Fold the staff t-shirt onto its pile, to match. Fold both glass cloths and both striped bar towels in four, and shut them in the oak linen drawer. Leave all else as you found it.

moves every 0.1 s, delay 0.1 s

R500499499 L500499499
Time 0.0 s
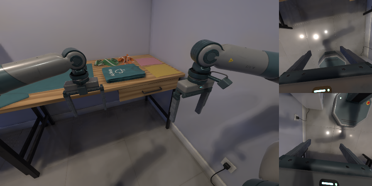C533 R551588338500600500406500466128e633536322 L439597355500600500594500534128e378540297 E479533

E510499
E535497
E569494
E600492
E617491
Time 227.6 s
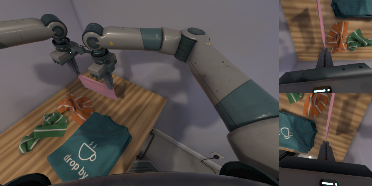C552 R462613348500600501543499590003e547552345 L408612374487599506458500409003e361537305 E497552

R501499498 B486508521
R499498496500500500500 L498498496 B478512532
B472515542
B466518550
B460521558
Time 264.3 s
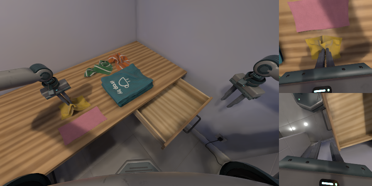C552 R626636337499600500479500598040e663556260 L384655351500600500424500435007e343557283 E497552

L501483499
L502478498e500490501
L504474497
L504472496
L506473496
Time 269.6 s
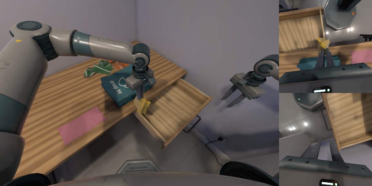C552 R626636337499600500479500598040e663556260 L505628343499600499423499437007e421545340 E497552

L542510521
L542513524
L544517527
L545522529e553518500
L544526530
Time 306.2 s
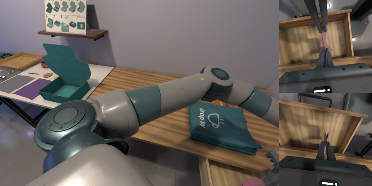C542 R622642249508595530404500527009e638564149 L629643271494598480404500527003e561560328 E552542

R498520501e501524501 L499520502e501524499
Re500517501 L499512501e502517499
R499503500
L498499501
R498500500
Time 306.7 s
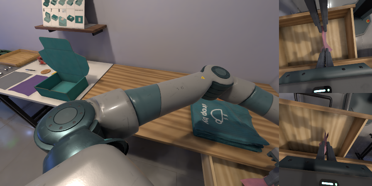C542 R622640249509595530404500527009e638562148 L629641271494598480404500527003e561557328 E552542

hold
hold
hold
hold
E488502
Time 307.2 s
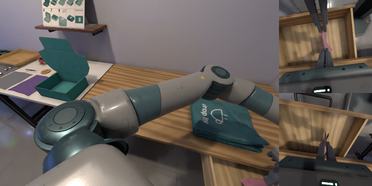C542 R622640249509595530404500527009e638562148 L629641271494598480404500527003e561558328 E552542

E464507
E431513
E399519
E373524
E357528
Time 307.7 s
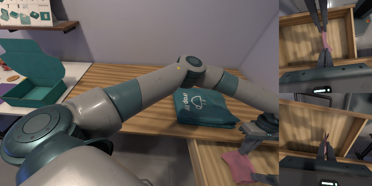C545 R611639286499595531400500496009e656561195 L611640308500598479400500497003e529556343 E535545

E353529
E361527
E381523
E411517
E447510
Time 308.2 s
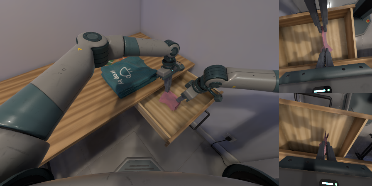C553 R545636349479595522428500431009e640559311 L530637365514598484428500431003e446554336 E493554

hold
hold
hold
hold
hold
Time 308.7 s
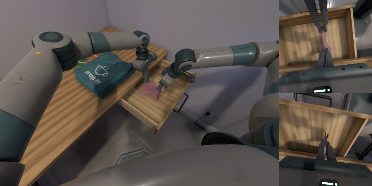C555 R530636354476595519438500422009e629558329 L512637369516598486437500422003e433553329 E485555

hold
R504500501 L503500501501500500500
R510501503501500499500 L509501504502500499500
R518503506502501498500 L517503506
R524505508503501497500 L523505508503500498500
R526507508504500497500 L525507508504500497500
R525509507504500497500 L524509507505500497500
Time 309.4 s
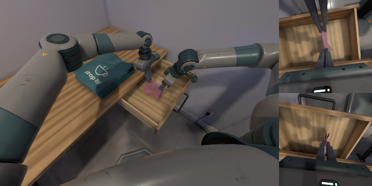C555 R536638357478595522437504422009e633558325 L519639371518598488437502422003e440556329 E485555

R522511504504500497500 L521510505505500497500
R518512502504500496500 L518512502505500497500
R514513500504500496500 L513513500505499496500e505508500
R510513498505500496500 L509514498505500496500
R505515494506500495500 L504515495506500495500
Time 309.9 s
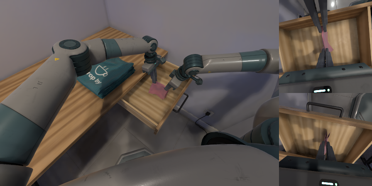C555 R545643359483595528438511422009e637560320 L528644373523597495438511422003e443560329 E485555

R500517490507500495500 L499517491507500495500
R495519486507500494500 L494518487508500494500
R491519483507500494500e481518516 L490519484508500494500
R489518482507500495500 L487518482507500494500
R488516483506500495500 L487517482506500495500
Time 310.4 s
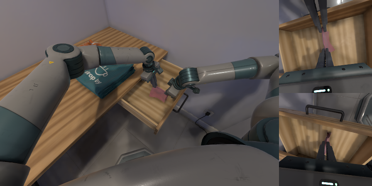C555 R544652354490592537440524424006e631568325 L527652369531595505439524424003e432564328 E485555

R487515482506501496500 L486515481505500496500
R487514481505501496500 L486514481505500496500
R486513481505500496500 L485513481504500496500
R486513482504500496500 L484513482504500496500e477507495
R486514482503500497500 L485513482504500497500
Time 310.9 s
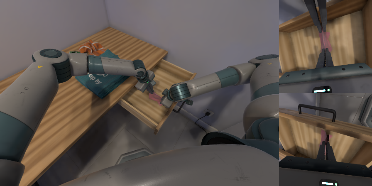C555 R539659347496589545441534427006e621579332 L521659361537592512441533426003e420567326 E485555

R487515483503500498500 L486515482503500498500
R488515483503500498500 L487515482502500498500
R488515483502500498500 L487516482502500498500
R488516483502500498500 L486515483503500498500
R487515483502500498500 L486515484503500498500
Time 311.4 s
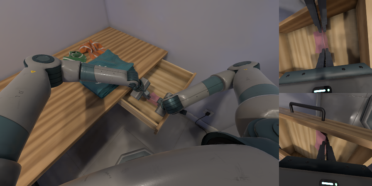C555 R533665340499587548442539428006e610590335 L516666354540590516442538428003e412572323 E485555

R487516483502500498500e470516510 L487515483502500498500
R487515483502500498500e460503521 L487515483502500498500
R488514484502500498500e454493527 L487515484502500499500
R490513486e454492523 L488514486502500499500
R492510489501501498500e464495517 L491510489502500499500
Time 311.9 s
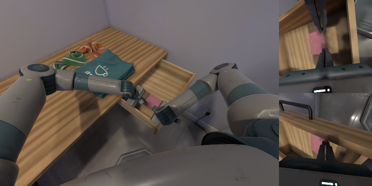C555 R527672333501586551444543429006e594592342 L510673347542589519443542429003e405579319 E485555

R495507492e475498510 L494507491
R497503494500500499500e486499505
Re495498503 L498501497
hold
hold
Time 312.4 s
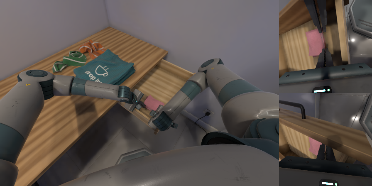C555 R526675331502585552444544430006e587592345 L508676345543588520444544430003e403581318 E485555

hold
R499499497499500501505 L498500498499500501510
R498499496497500502512 L497499496497500502515
R496499494495500504500 L496499494495500504500
R495498493494500505503 L495498493494500505504
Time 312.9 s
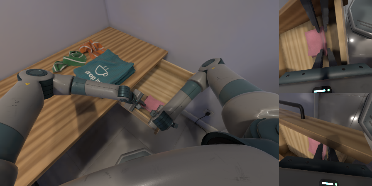C555 R525675330500587550443541429018e589591345 L507676344541590517443540428018e404580319 E485555

R494498492493500506500 L495498492493500506500
R493497492492500507500 L495497492492500506500
R493495492490500507500 L494495492491500507500
R494492492490500508500 L494492492490500508500
R496488495491500507500 L496488493490500508500e517479510
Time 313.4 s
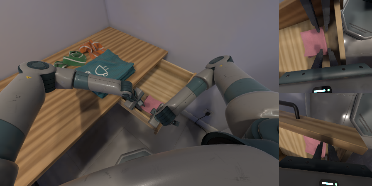C555 R523674327491592538440525424021e596586344 L505675341532595506440525424022e409573322 E485555

R498486497492500506503 L498485497492500506503e517481509
R499489498495500504500 L500488498495500504500
R499493499
hold
L499499500500501500503
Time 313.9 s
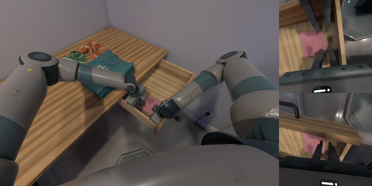C555 R522670326485594531438516423024e602581343 L504671340526597499439515423024e413567325 E485555

hold
L500499499500500500500
hold
hold
hold
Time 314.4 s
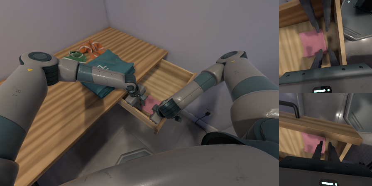C555 R522670326485594531438516423024e602581343 L505671340526597499438515423025e413567325 E485555

hold
hold
R499500499 L499499499
L498499499
hold
R499499498
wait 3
R499498499 L499498499
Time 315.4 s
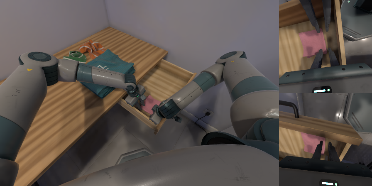C555 R522670326485594531438516423024e602581343 L504671340526597499438515423025e413567324 E485555

R499493499e500492500 L499493499e500496500
R499486500e501485500 L499486499e500489500
R500479499e501477500 L500479499e500481500
R500473499e501473500 L500473499e500476500
R500467499e501469501 L500467499e500471500
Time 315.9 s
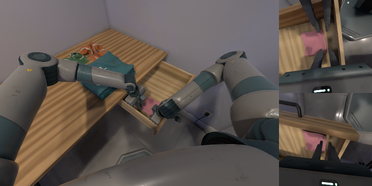C555 R522670326485594531438516423024e602581343 L504671340526597499438515423025e413568324 E485555

R499465499e501468501 L500465499e499469500
R499468499e500469501 L499469499e500471500
R499470499e500470501 L499471499e500473500
R500473499e500471500 L499472499e500474500
R500472499e501471500 L500471499e500473500
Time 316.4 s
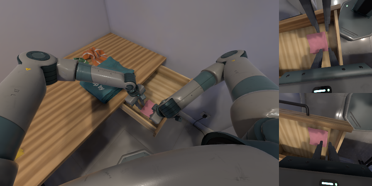C555 R522669326485594531438516423024e602580343 L504669340526597499438515423025e412567324 E485555

R500471499e501471500 L500471499e500473500
R499471499e501471500 L500471499e500473500
R499472499e500472500 L499472499e500474500
R499472499e500472500 L499472499e500474500
R499472499e500472500 L499473499e500474500
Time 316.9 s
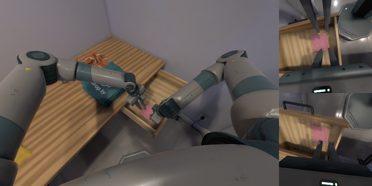C555 R522669326485594531438516423024e602580343 L504669340526597499438515423025e412567324 E485555

R500475499e500473500 L500475498e501476500
R500481498e500477500 L500481498e501480500
R500489498e500485500 L500488498
Re500493500
R499498499 L499498499
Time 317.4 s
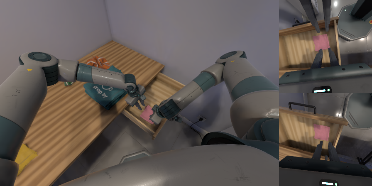C555 R522671326485594531438516423024e602581343 L504671340526597499438515423025e413568324 E485555

hold
hold
hold
B500501500
B499507503
B498519509
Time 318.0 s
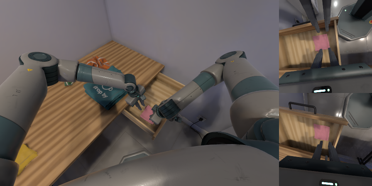C555 R522670326485594531438516423024e600581343 L504671340526597499438515423025e412568324 E485555

B496532516
B494543521
B492552526
B491558529
B491562531
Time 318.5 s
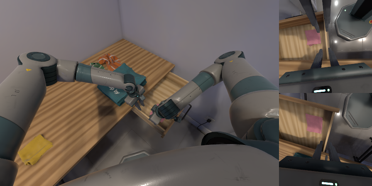C555 R521670325485594531438516423024e596581343 L503671340526597498438515423025e408567321 E485555

B490564532
B490562531
B491558529
B493552526
B494544522
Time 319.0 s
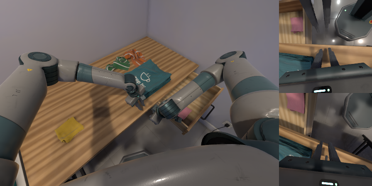C555 R522670326486594532438516423024e599581343 L505671340526597499438515423025e410568323 E485555

B495533517
B497521511
B499509505
hold
hold
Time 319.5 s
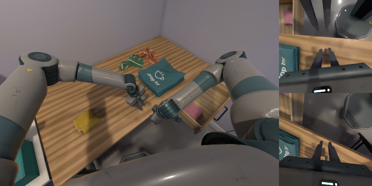C555 R523670326486594532438517423024e603581344 L505671341526597499438516423025e414568325 E485555

hold
hold
hold
hold
hold
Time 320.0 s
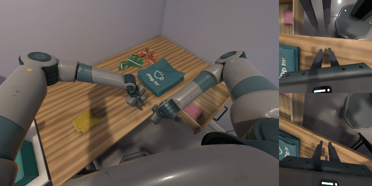C555 R522670326485594531438516423024e602581343 L504671340526597499438515423025e413568324 E485555

hold
hold
hold
hold
R493497498 L494497498
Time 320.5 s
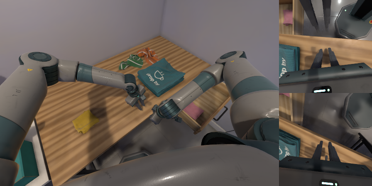C555 R522670326485594531438516423024e601581343 L504671340526597499438515423025e413568324 E485555

R486496497499501501503 L487495497499501501503
R474493495499502501500 L476492495499502501500
R465491493498503502500 L467489494498503502500
R456489491498503502500 L460488492497503502500
R452488490497503502505 L455487492497504502504e468485490
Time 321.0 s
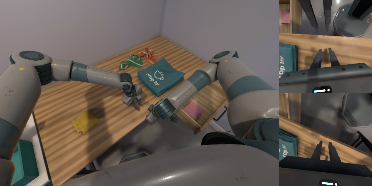C555 R512668324484594530436514424027e590583347 L495668339524597496436513424028e404564322 E485555

R450489489497503503500 L454488491497504503500e468484489
R450490489497504503500 L453488491497504503500e467485487
R450491490497504503500 L453490490497504503500e469489486
R450492490497504503505 L453491490497504503505e469488485
R450493490497503503500 L453493490497504503500
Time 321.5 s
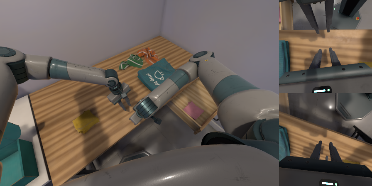C555 R491664321482595527431508428038e568587351 L475664336520598491431507428037e390557316 E485555

R450494489497503503500 L453493491496503503503
R451495489497503503500 L453495490496503503500
R450496490497503503503 L452496490497504503500
R450498490498503502500 L452498490498503502500e471495479
R451499490 L452499490e470493477
